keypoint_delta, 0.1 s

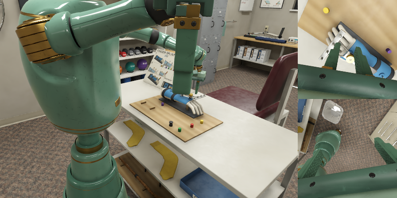R 52 84 284, 0 100 0, -18 0 -98, 110. L 263 448 1080, 1 100 1, -90 0 44, 31. Base. Camera 620, 1 42 91, 100 -3 0

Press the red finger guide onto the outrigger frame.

R500500500 L497509451494499486503500516 B500500500
